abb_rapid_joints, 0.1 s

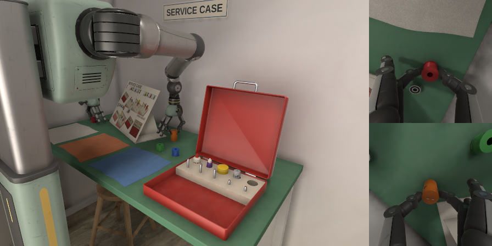R joints 88 0 -116 66 -65 8 4, 574 5 58, 0 0 -100, -90 44 0, 30, tips 0 -25 145, 23 80 144, 0 22 146, -23 80 144. L joints 90 69 -125 73 -57 9 13, 459 597 30, -1 0 -100, -11 99 0, 27, tips 0 23 144, 23 -84 143, 0 -22 146, -23 -84 143. Torso joints 773. Base. Camera -306 -745 481, 75 58 -31, 62 -79 2
T_ROB_R: MoveAbsJ [88.1,0.3,-116.3,65.9,-64.8,8.4,3.8], vmax, fine, tool0;
T_ROB_R: g_MoveTo 29.6;
T_ROB_R: Set_thumb [0.0,-24.9,144.7];
T_ROB_R: Set_index [23.0,80.4,144.1];
T_ROB_R: Set_middle [0.0,22.5,146.1];
T_ROB_R: Set_ring [-23.0,80.4,144.1];
T_ROB_L: MoveAbsJ [90.3,69.4,-125.1,73.2,-56.5,9.3,13.0], vmax, fine, tool0;
T_ROB_L: g_MoveTo 27.3;
T_ROB_L: Set_thumb [0.0,22.9,144.2];
T_ROB_L: Set_index [23.0,-84.2,143.0];
T_ROB_L: Set_middle [0.0,-22.0,145.9];
T_ROB_L: Set_ring [-23.0,-84.2,143.0];
Set_torso [772.7];
Set_base [0.0,0.0,0.0];

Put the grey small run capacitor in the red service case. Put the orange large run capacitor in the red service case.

T_ROB_R: MoveAbsJ [89.6,0.4,-117.2,67.0,-64.3,9.5,4.9], vmax, fine, tool0;
T_ROB_R: g_MoveTo 15.1;
T_ROB_R: Set_thumb [0.0,-16.4,142.6];
T_ROB_R: Set_index [23.0,77.4,145.1];
T_ROB_R: Set_middle [0.0,10.9,142.4];
T_ROB_R: Set_ring [-23.0,77.4,145.1];
T_ROB_L: MoveAbsJ [91.3,70.0,-125.0,74.1,-57.5,8.9,12.9], vmax, fine, tool0;
T_ROB_L: g_MoveTo 12.8;
T_ROB_L: Set_thumb [0.0,16.2,141.9];
T_ROB_L: Set_index [23.0,-88.8,139.8];
T_ROB_L: Set_middle [0.0,-10.8,142.2];
T_ROB_L: Set_ring [-23.0,-88.8,139.8];
Set_torso [771.4];
Set_base [0.0,-0.1,0.0];
